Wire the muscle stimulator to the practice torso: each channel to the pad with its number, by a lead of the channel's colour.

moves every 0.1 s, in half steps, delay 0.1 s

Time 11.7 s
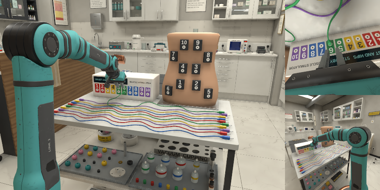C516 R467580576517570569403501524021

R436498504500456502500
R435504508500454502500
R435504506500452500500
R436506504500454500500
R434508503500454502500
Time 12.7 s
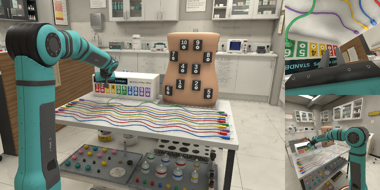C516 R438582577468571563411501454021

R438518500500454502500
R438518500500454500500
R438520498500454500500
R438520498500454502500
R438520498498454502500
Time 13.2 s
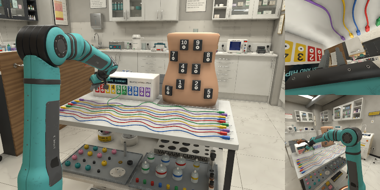C516 R422588578446571546436501423021

R440520498498454500500
R444518498500458500500
R452516497500464500500
R464510498500472502500
R476508496498482502500
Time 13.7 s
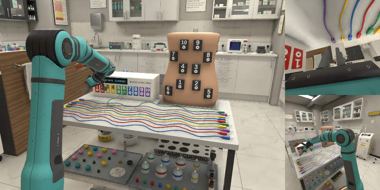C516 R411592578435571528461501408021

R488502497500490500500
R494498498500496500500
hold
hold
hold
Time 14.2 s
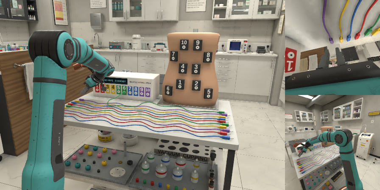C516 R409593577433571523467500406021

R484524503500498500500
R471548508
R471560508500498500500
R484546503
R494524498
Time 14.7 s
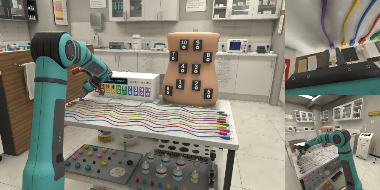C516 R405601579433571522468500405021

hold
hold
R498498498500500498479
hold
hold
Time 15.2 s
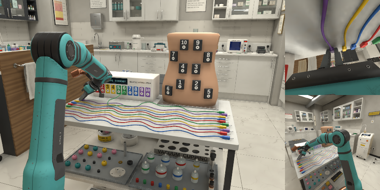C516 R404603579433571523468500405012

hold
R502492498
R510462497500510500500
R524430494500522500500
R549418487502534500500
R574430479502542500500
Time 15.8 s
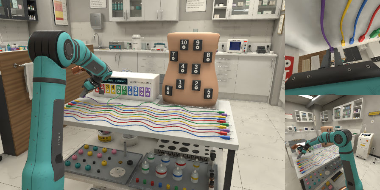C516 R407596578435571528460500408012

R594452474500546500500
R602466469500546500500
R609474467500546500500
R609476467500546498500
R609478467500546498500
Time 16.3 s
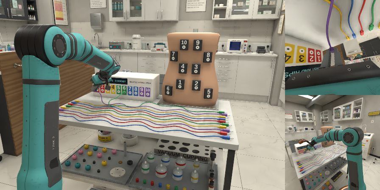C516 R432585572450570551428499431012

R609482467500546498500
R609484467500546498500
R607486467500546498500
R605488465500546498500
R603490467500546498500
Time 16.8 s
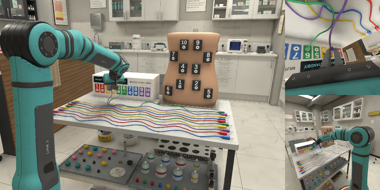C516 R454582565469571564409499458012

R603494465500546498500
R601498467500546498500
R601498467500546498500
R601498467498546498500
R601500465498546498500
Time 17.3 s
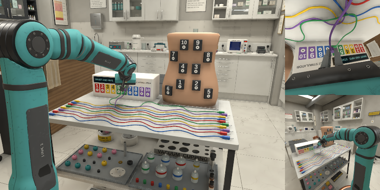C516 R478581558494570571400499493012

R599504467500546498500
R592522474500544498500
R583542488500540498500
R561558516498528498500
R539558539498516498500
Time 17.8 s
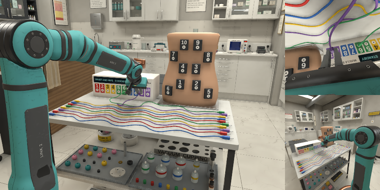C516 R500586552518570569404499526012

R521540546
R511518537
R505500520
hold
hold
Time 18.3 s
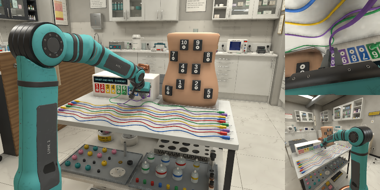C516 R504593561522571567405500531012

hold
hold
R507492511502500500500
R516488523504500498500
R518490531
R512494529
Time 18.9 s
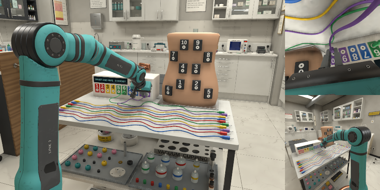C516 R506592563522570568405500531012

R506496524
R507496521
R507496521
R506496524
R506496524
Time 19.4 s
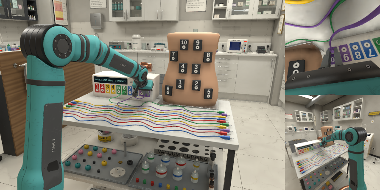C516 R509592570522570568405500531012

R506496524
R505496520
hold
hold
R499496508
R498496500
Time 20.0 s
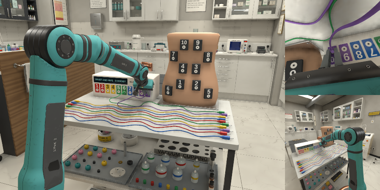C516 R509592571522571567405500531012

R496496498
R496496498504500500512
R498496500502500500500
hold
R498496496
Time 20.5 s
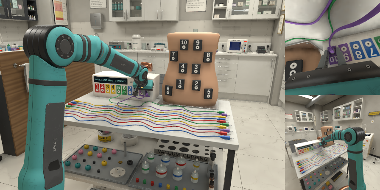C516 R509592571522570568405500531024

R496492494
R493474483
R488452473500498500496
R469430462500492500500
R447424460500484500500
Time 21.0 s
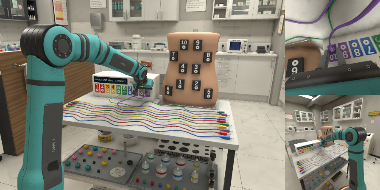C516 R507587568522570568405500530020

R422444473500472500500
R404474491500462500500
R395498505500456500500
R393506511500454500500
R391506509500452502500
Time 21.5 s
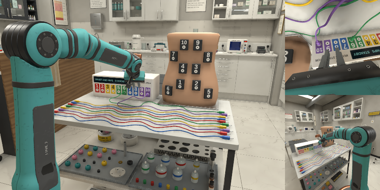C516 R488579565504570571400501505020

R391506507500452502500
R389506506500454502500
R389508506500454500500
R391510507500454500500
R391512505500452502500
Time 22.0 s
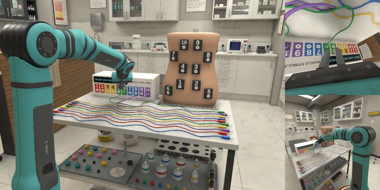C516 R466581566481570569404501473020

R393512505500452502500
R393514505500454502500
R393518505498454502500
R392520503498454500500
R394520503500452500500
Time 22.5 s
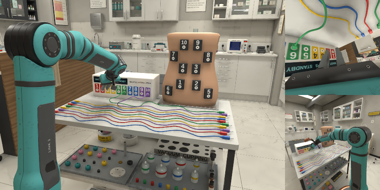C516 R439585568455570555422500437020

R394520501500452500500
R396522503500454502500
R396522501498454502500
R404522501498456502500
R412520500498460502500
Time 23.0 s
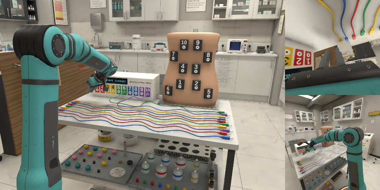C516 R418589569440571538447501415020

R432514501500470502500
R452508499500480500500
R476502498500488500500
R490500497
hold
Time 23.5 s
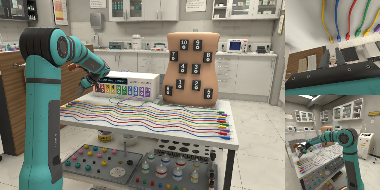C516 R403592569433571523467500406020

hold
hold
R486524505
R471548508
R471560508500498500500
R484546503
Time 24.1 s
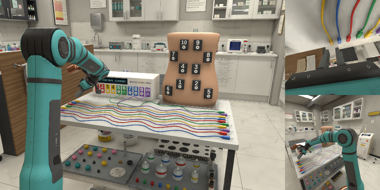C516 R400598570433571522468500405020

R496524500
hold
R500500498
R500498498500500500480
hold
